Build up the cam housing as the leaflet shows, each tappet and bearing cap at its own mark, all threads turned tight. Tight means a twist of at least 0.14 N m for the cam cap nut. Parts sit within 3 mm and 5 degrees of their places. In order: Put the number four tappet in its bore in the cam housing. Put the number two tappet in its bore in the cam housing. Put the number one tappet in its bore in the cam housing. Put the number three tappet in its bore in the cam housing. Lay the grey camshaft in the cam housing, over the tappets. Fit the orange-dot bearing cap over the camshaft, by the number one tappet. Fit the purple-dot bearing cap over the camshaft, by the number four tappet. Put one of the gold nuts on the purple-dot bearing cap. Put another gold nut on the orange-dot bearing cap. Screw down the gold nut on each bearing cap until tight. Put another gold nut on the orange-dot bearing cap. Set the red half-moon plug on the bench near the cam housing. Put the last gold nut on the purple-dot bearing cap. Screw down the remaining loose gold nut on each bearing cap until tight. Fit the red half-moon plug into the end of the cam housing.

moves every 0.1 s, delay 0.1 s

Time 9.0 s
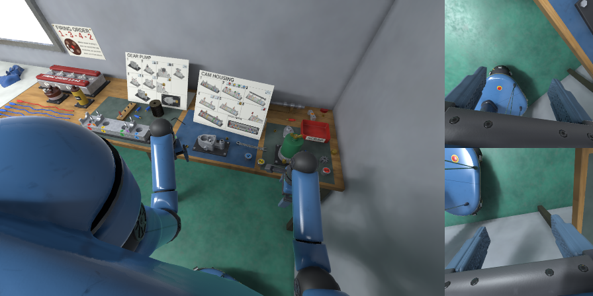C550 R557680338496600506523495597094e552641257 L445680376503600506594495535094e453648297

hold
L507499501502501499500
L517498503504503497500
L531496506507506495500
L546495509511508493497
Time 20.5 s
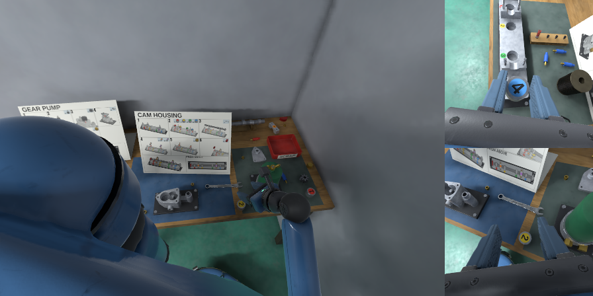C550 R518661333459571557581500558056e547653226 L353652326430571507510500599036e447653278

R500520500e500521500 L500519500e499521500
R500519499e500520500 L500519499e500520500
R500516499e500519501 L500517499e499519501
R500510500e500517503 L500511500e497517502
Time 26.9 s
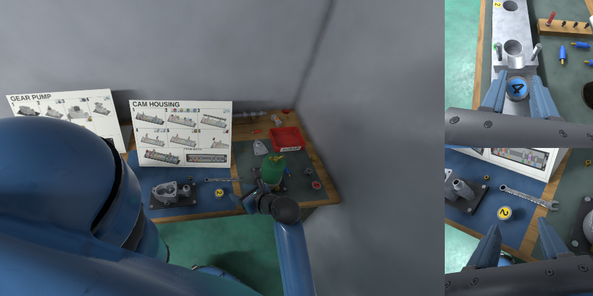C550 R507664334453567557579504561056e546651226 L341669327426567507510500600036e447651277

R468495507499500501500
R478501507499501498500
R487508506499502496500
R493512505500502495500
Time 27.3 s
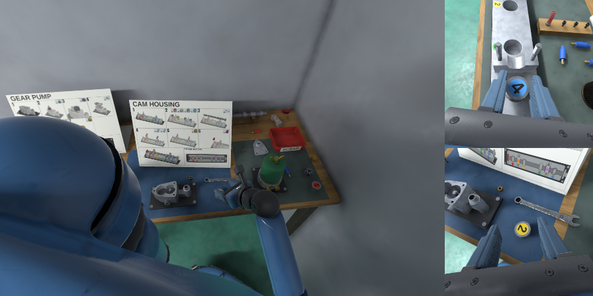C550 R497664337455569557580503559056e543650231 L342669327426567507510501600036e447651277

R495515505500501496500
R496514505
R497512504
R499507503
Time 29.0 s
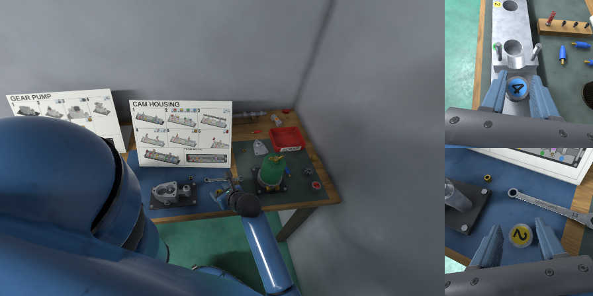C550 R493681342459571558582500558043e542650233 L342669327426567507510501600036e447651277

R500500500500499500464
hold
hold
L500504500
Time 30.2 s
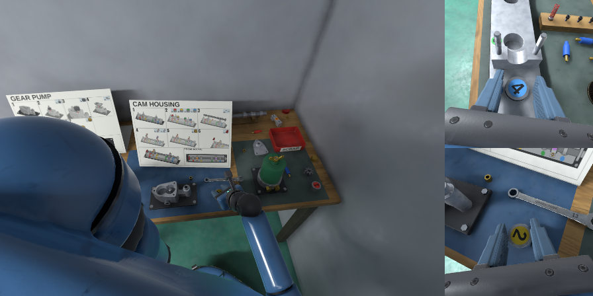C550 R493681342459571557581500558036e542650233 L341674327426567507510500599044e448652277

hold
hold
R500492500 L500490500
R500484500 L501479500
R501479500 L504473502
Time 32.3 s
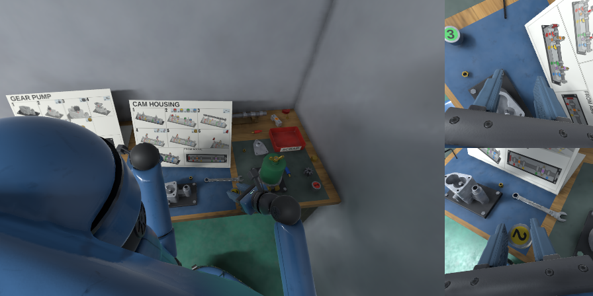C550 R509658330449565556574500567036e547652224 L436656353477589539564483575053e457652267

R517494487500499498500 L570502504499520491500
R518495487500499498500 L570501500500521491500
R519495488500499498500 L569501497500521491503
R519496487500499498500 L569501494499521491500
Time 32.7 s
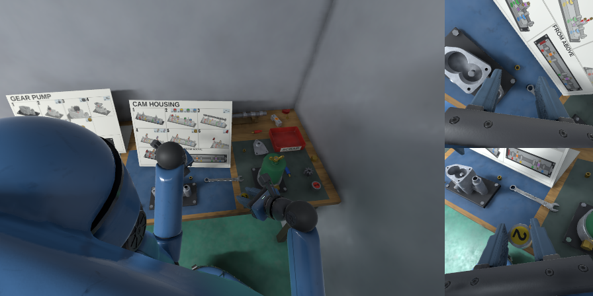C550 R517656324449566555573498569036e548652220 L467656353501591541581475553056e455652267

R519496487500499498500 L569500491499521492500
R520496488500499498500 L569500489499521492500
R520497487500500497500 L569500487499521492500
R520496487500500497500 L568500485500520492500
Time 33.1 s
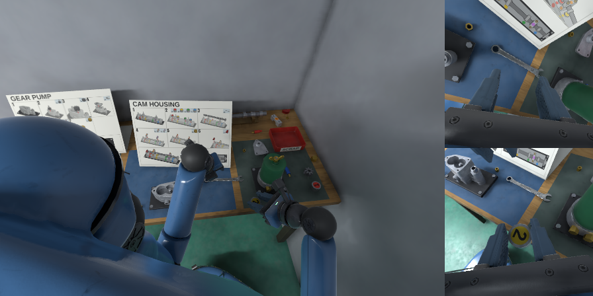C550 R526654319451568555572496570036e548652216 L497657348523591536591467526056e456652271

R521496487500500497500 L567500483501520492500
R522497487499501497500 L568500483501520493500
R522497487499501497500 L568499485502519493500
R522497488500501497500 L568500486503518493500
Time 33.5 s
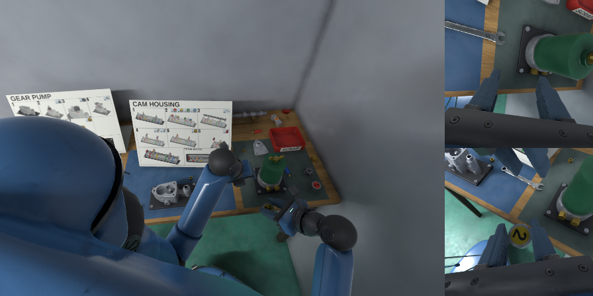C550 R535652313454570555572493569036e548652213 L526656341541587527591458499056e461652276

R522497488500501497500 L567500489504516493500
R523497488500502497500 L568500493507516494500
R523497488500502497500 L567502497511515496500
R524497489500502496500 L566504504515514498500
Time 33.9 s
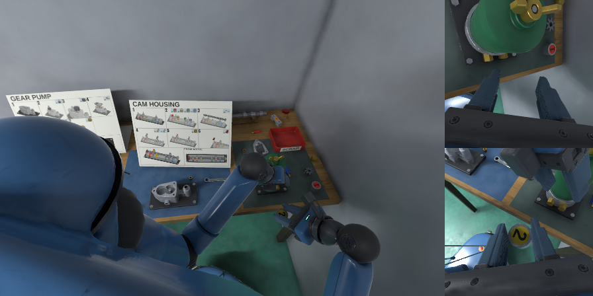C550 R545651307459572556573490567036e547652210 L556657336554581523583452473056e471650282

R524497491500503496500 L565506510520514500500
R523498492500504496500 L558512515525515506500
R522498493499505496500 L550517517528515511500
R518499495498506496500 L537517516526513512500
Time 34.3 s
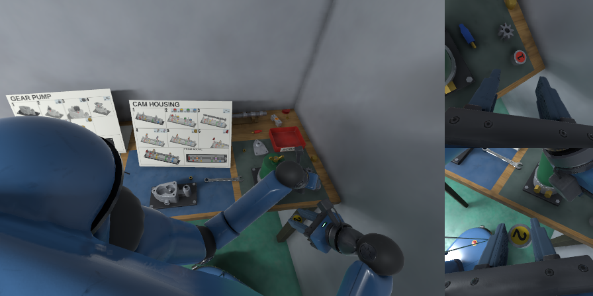C550 R556650303466574558576485564036e546652210 L582661341556575536576471442056e485646285

R514499497498507496500 L525516513521510511500
R513500497495511496500 L515516509513507507500
R512501497492515496500 L509515507507504503500
R509500498493514497500 L504513505503501501500
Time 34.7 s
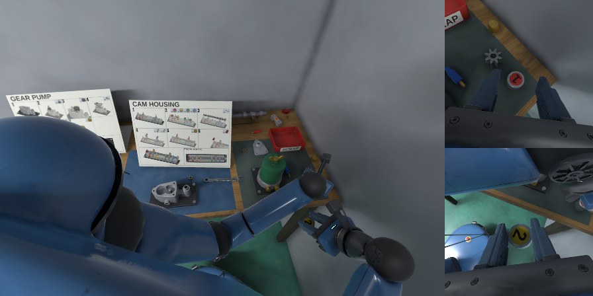C550 R562650301479580557583484553036e546652211 L592668346552571548569498428056e491644286

R506500498495511498500 L503510503
R503500499497506499500
hold
hold
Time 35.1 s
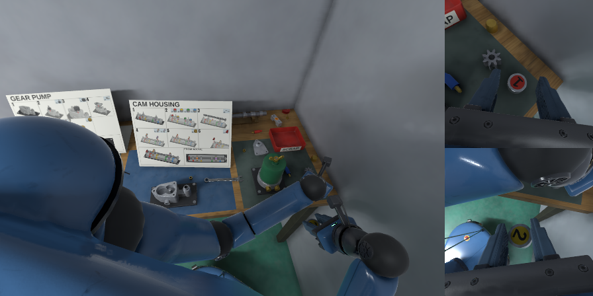C550 R565650300488584553589485542036e547652212 L594671347551571548569500427056e491644286

hold
L502506502500500500497
R500500500 L504512504
L506516505
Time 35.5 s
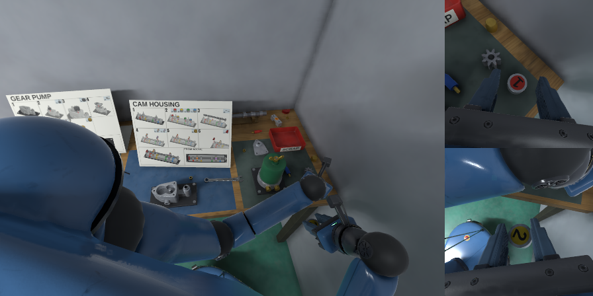C550 R565650300488584553589485542036e547652213 L595674348551571549569500427056e492643287

L507519505501501501500
L506517504
L504512503
hold
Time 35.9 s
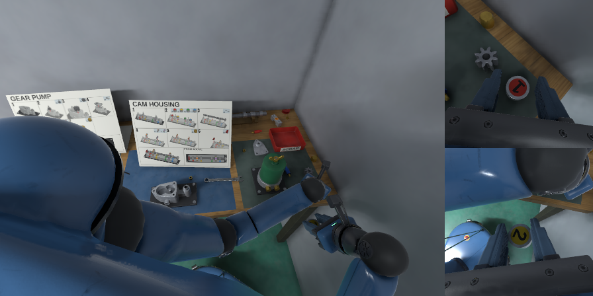C550 R565650300488584553589486542036e547652212 L597681350551571549568501427053e494642288

L500501500500500500460
L500500499500500500460
L500500500499500499461
hold
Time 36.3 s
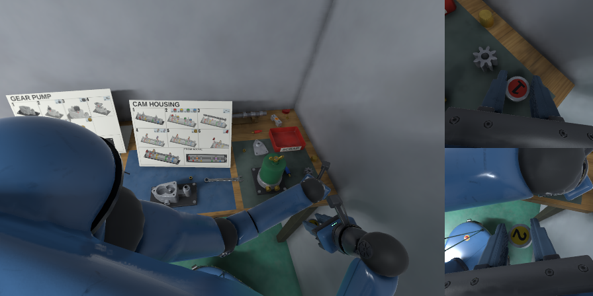C550 R565650300488584553589485542036e547652213 L598682350552571548568500427036e494642288

hold
hold
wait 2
L500490499
L499479499500500499500
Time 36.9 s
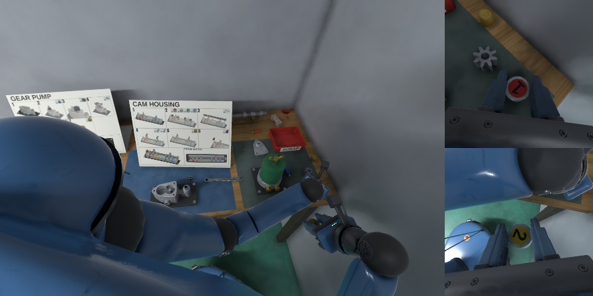C550 R565650300488584553589486542036e547652212 L597680350552571548568500427036e494642288

L496468498499500493500
L489461495499500487500
L475458489501499484500
L461460485502497485500
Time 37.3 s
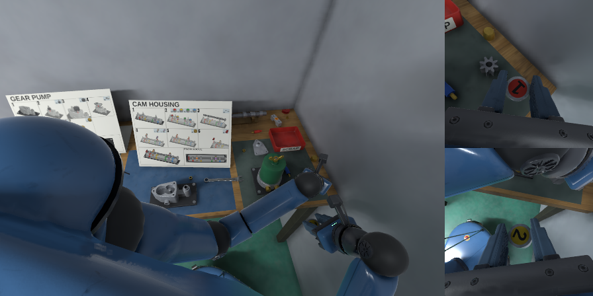C550 R565650300488584553589486542036e547652212 L591664347562562548568488427036e485646284

L451466481502493491500
L446473480502490499500
L443478479501486505500
L441481478499481508500
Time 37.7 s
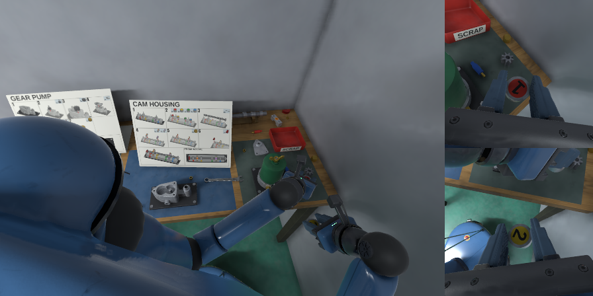C550 R565650300488584553589486542036e547652213 L568651339557558558577487437036e468651276

L440483478498477509500
L441483478497474509500
L448485479496472507500
L458487482496473505500
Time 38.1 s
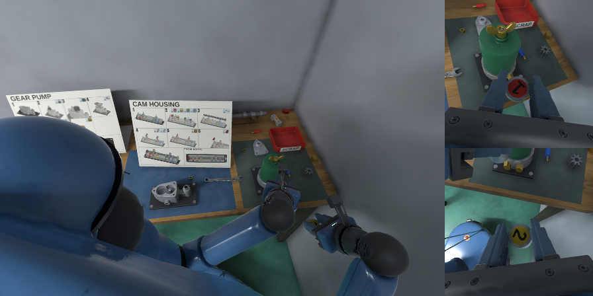C550 R565650300488584553589485542036e547652213 L543644329526566571595495470036e464652272

L471491487497478503500
L482494492498485502500
L491497496499492501500
hold
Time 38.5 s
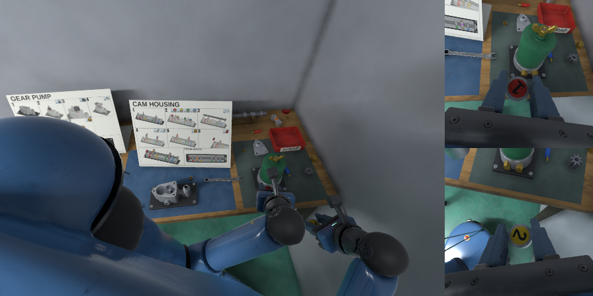C550 R565650300488584553589486542036e547652212 L533641325507568573600497493036e468651272

hold
hold
B499501500
B497503500
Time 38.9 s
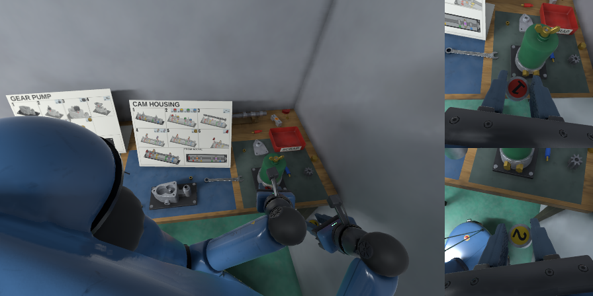C550 R565650300488584553589486542036e547652212 L533641325507568573600497494036e468651272

B494507500
B490512500
B486516500
B483519500
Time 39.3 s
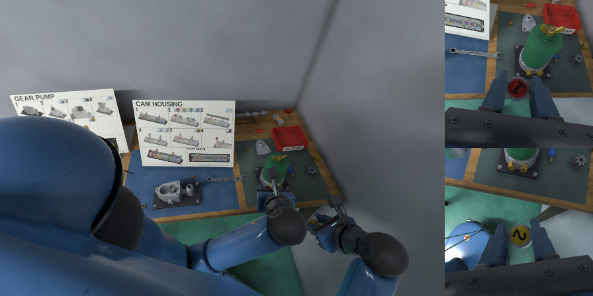C550 R565651300488584553589486542036e546652212 L533641325506568573600497494036e467651272

B481522500
B478525500
B475528500
B473531500
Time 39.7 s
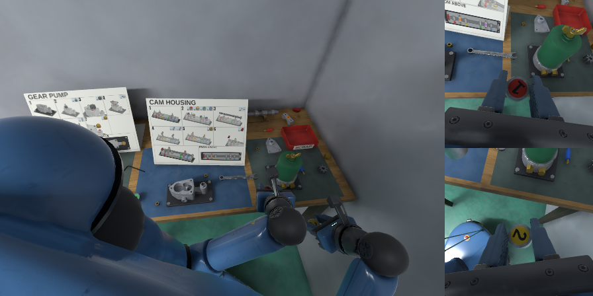C550 R565651300488584553589486542036e547652212 L533641325507568573600497494036e467651272

B471533500
B469535500
B467537500
B466539500
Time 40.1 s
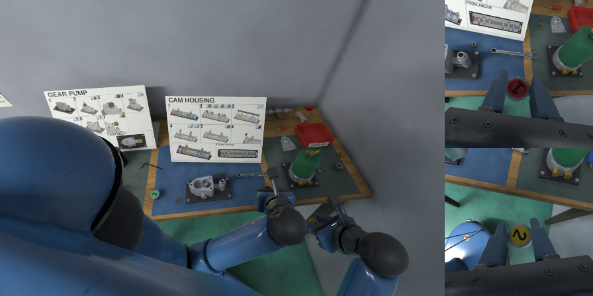C550 R565650300488584553589486542036e547652212 L533641325507568573600497494036e468651272

B465540500
B464541500
B463541500
B464541501
